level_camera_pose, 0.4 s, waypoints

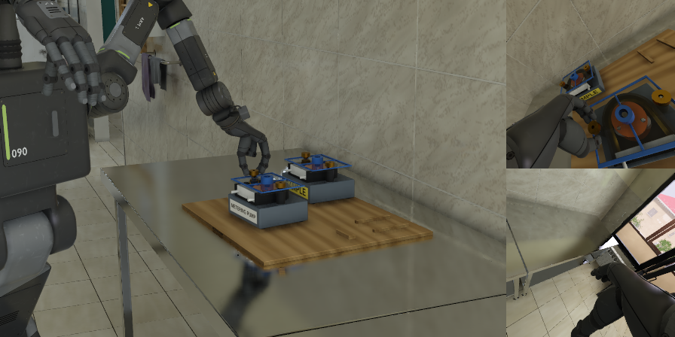R -274 164 1192, 0 100 0, 77 0 -64, 96, tips 15 -12 123, 21 106 124, 4 106 125, -13 107 122, -28 104 102. L -10 492 2029, 1 100 -1, -80 0 -60, 29, tips 15 -25 124, 24 -69 125, 7 -70 126, -10 -41 61, -22 -40 55. Camera 616, 0 23 97, 100 2 0
R431541548500600500577500436096t500500500i500500500m500500500r500500500l500500500 L498623757501600499420500440029t500500500i500500500m500500500r500500500l500500500

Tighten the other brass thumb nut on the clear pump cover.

R432541548 L498623757500600500492500400030t500501500m500501500r500500503l500500503
